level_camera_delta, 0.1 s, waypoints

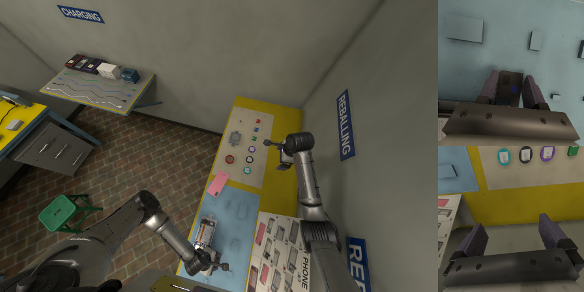R 300 659 257, -1 100 1, 19 -1 98, 94. L -16 914 -193, 46 87 -16, -32 0 -95, 45. Base. Camera 1799, 0 90 44, 100 0 0

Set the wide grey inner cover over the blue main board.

L499486501500500500498 B501500500
